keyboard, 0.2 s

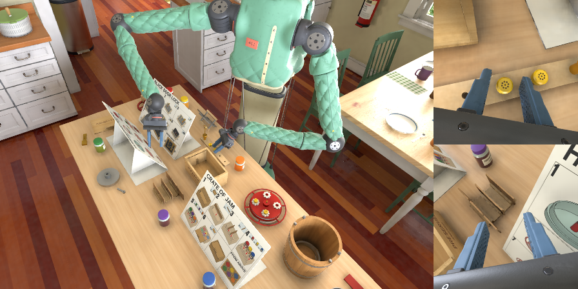R -254 1055 976, 2 74 -67, -100 0 -2, 46. L 51 1243 1134, -64 76 -12, -18 0 98, 37. Base. Camera 2053, 4 73 68, 100 -5 0

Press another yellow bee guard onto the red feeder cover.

L> x37
